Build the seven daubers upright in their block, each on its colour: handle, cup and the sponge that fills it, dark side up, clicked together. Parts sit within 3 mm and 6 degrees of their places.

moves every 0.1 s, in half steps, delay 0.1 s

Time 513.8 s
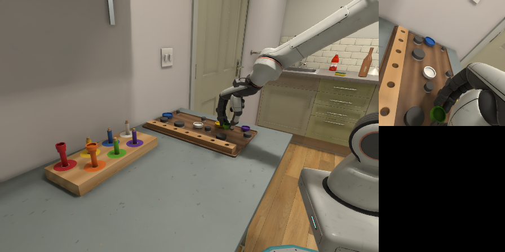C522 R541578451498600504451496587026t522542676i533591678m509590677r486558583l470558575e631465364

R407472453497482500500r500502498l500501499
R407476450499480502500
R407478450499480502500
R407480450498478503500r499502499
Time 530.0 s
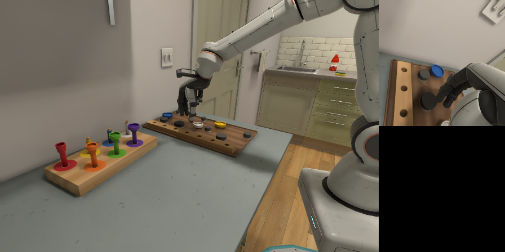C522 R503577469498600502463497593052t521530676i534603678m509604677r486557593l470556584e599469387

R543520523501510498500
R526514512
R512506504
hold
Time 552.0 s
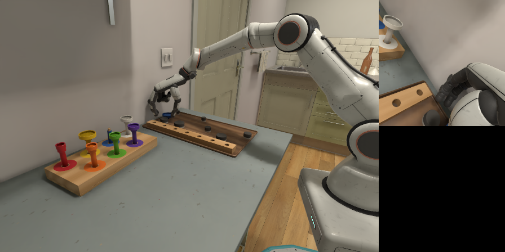C522 R473582489493600500400493505057t521527676i534606678m508606678r486557594l470555585e578493419

hold
hold
hold
Rt500504500i500495500m501495500
hold
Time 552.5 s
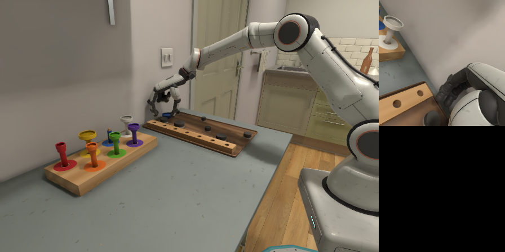C522 R473582488493600500400493505057t521527676i534605678m508606678r486557594l470555585e578493418

Rt500504500i500495500m500495500
Rt500503500i500497500m500496500
Rt500503500
Rt500501500i500498500r500500499
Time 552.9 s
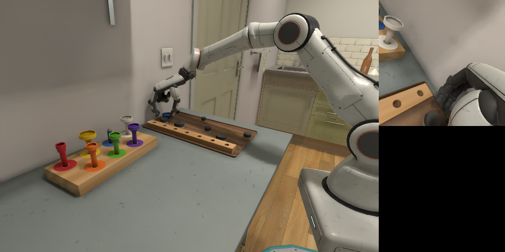C522 R473582488493600500400493505046t521532676i534599678m509600678r486557594l470555585e578493419

Rt500506499i499496499m500497499r500501497l500501497
Rt500499500i500499500m500499500r499500500l500501500
R501502498t500504500i500498500m500498500r500500499l500500499
R500510500t500499501i500502501m500501501r500500502l500500502
R499518502i500502500m500501500
R500520500i500502500
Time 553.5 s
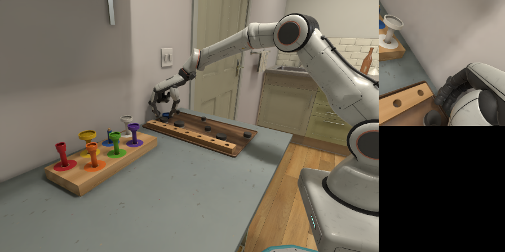C522 R473583488493600500400493505040t522536676i534597678m509597678r486557593l470556584e578493419

R501518498
R503514500
R503506500
hold
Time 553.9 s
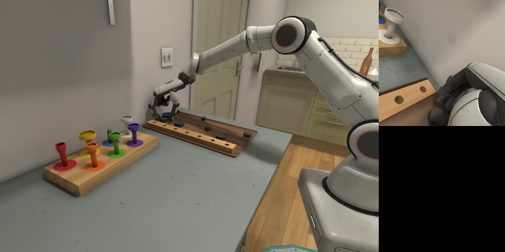C522 R473587489493600500400493505042t521534677i534599678m509598678r486557594l470556585e577495420

hold
R501500498t500504500i500497500m500497500
R501502498t500509500i500491500m500492500
Rt500504500i500495500m500496500
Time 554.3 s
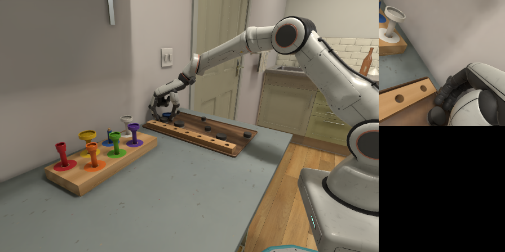C522 R473588489493600500400493505039t522536677i534597678m509597678r486557594l470556585e577495420

Rt500505499i500498499m500498499r500500499l500500499
Rt501510497i499497498m500497498r500500496l501500496
Rt501516496i499494498m499494498
Rt501514497r500500496l501501496
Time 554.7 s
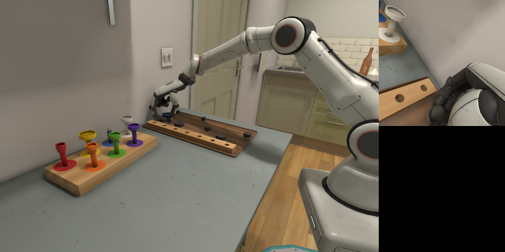C522 R473588489493600500400493505031t522541676i534594677m509594677r486557592l470556583e577495420

R501496496t501512497i499493499m500493498r500500496l501501496
R499482492r500500496
R494464485r500501496l500501497
R483446466t501512497r500501496l500501497
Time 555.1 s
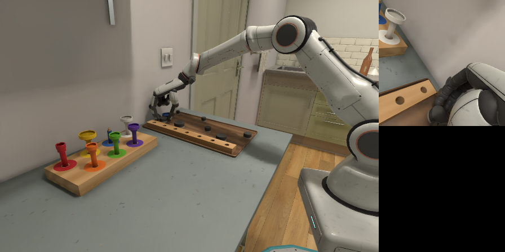C522 R472586488493600500400493505029t522542676i533593678m509593677r486557587l470557578e577494419

R472434445
R461432429r499501496l500501497
R457436421
R456444417500500500500
